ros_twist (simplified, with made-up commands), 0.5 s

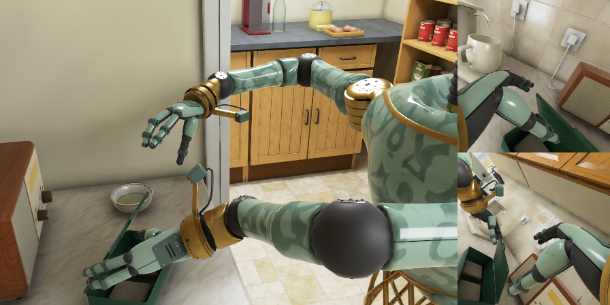R 432 -244 1121, 48 46 -75, 54 52 66, 81, tips 13 -10 103, 18 89 104, 3 90 105. L 529 -74 1048, 60 -66 -45, -73 -69 5, 81, tips 13 10 103, 18 -89 104, 3 -90 105. Camera 496 456 1469, -22 -87 -45, -97 24 0

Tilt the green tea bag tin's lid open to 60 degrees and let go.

right_twist: {linear: {x: 0.000, y: 0.003, z: 0.001}, angular: {x: 0.00, y: 0.00, z: 0.00}}
right_gripper: {position: 0.081}
right_thumb: {thumb_x: 0.000, thumb_y: 0.000, thumb_z: 0.000}
right_index: {index_x: 0.000, index_y: 0.000, index_z: 0.000}
right_middle: {middle_x: 0.000, middle_y: 0.000, middle_z: 0.000}
left_twist: {linear: {x: -0.040, y: 0.160, z: 0.049}, angular: {x: 0.00, y: 0.00, z: 0.00}}
left_gripper: {position: 0.081}
left_thumb: {thumb_x: 0.000, thumb_y: 0.000, thumb_z: 0.000}
left_index: {index_x: 0.000, index_y: 0.000, index_z: 0.000}
left_middle: {middle_x: 0.000, middle_y: 0.000, middle_z: 0.000}
